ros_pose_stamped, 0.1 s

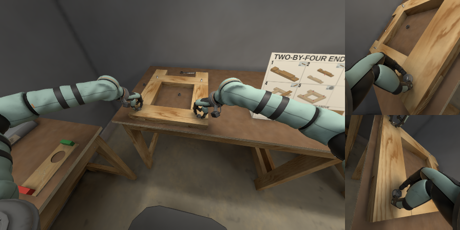R 561 -22 51, 0 -1 -100, 58 81 -1, 14, tips 13 20 104, 12 58 105, 5 36 62. L 561 289 50, 0 0 -100, -95 30 0, 9, tips 12 -24 104, 14 -55 105, 5 -36 61. Base. Camera 169 18 462, 66 15 -74, 19 -98 -3
right_pose: {position: {x: 0.5605, y: -0.0224, z: 0.0505}, orientation: {x: 0.305, y: 0.952, z: -0.004, w: 0.001}}
right_gripper: {position: 0.0140}
right_thumb: {thumb_x: 0.0130, thumb_y: 0.0205, thumb_z: 0.1045}
right_index: {index_x: 0.0122, index_y: 0.0582, index_z: 0.1054}
right_middle: {middle_x: 0.0054, middle_y: 0.0361, middle_z: 0.0620}
left_pose: {position: {x: 0.5612, y: 0.2893, z: 0.0497}, orientation: {x: 0.591, y: -0.807, z: 0.001, w: 0.002}}
left_gripper: {position: 0.0087}
left_thumb: {thumb_x: 0.0124, thumb_y: -0.0240, thumb_z: 0.1038}
left_index: {index_x: 0.0137, index_y: -0.0545, index_z: 0.1046}
left_middle: {middle_x: 0.0052, middle_y: -0.0361, middle_z: 0.0613}
base: {forward: 0.0000, left: 0.0000, turn_left: 0.000}

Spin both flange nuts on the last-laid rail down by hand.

right_pose: {position: {x: 0.5608, y: -0.0218, z: 0.0500}, orientation: {x: 0.095, y: 0.995, z: -0.001, w: 0.000}}
right_gripper: {position: 0.0145}
right_thumb: {thumb_x: 0.0138, thumb_y: 0.0200, thumb_z: 0.1044}
right_middle: {middle_x: 0.0048, middle_y: 0.0362, middle_z: 0.0625}
left_pose: {position: {x: 0.5621, y: 0.2880, z: 0.0488}, orientation: {x: 0.743, y: -0.669, z: 0.003, w: 0.003}}
left_gripper: {position: 0.0175}
left_thumb: {thumb_x: 0.0126, thumb_y: -0.0186, thumb_z: 0.1049}
left_index: {index_x: 0.0125, index_y: -0.0597, index_z: 0.1052}
left_middle: {middle_x: 0.0047, middle_y: -0.0363, middle_z: 0.0629}
